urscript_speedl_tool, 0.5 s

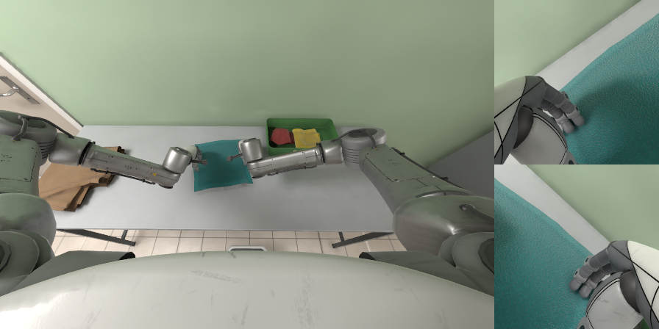R -17 678 475, 0 100 1, -18 -1 98, 50, tips 13 17 134, 25 84 135, 7 84 135, -11 84 131. L -238 676 439, 0 100 2, 11 2 -99, 49, tips 13 -18 134, 25 -84 136, 6 -83 135, -12 -84 131. Base. Head 0 57. Camera 1496, 0 84 54, 100 0 0

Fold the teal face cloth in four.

speedl(in_tool([0.000, 0.001, 0.002, 0.00, 0.00, 0.00]), a=5) # right
rq_move(190) # right
set_thumb([0.003, 0.009, 0.000]) # right
set_index([-0.001, -0.019, 0.000]) # right
set_middle([0.000, -0.019, -0.001]) # right
set_ring([0.000, -0.019, 0.000]) # right
speedl(in_tool([-0.001, -0.001, 0.003, 0.00, 0.00, 0.00]), a=5) # left
rq_move(177) # left
set_thumb([0.003, -0.014, 0.000]) # left
set_index([0.002, 0.024, 0.000]) # left
set_middle([0.000, 0.019, 0.001]) # left
set_ring([0.000, 0.019, 0.000]) # left
set_base([0.000, 0.000, 0.000])
set_head([0.00, 0.00])
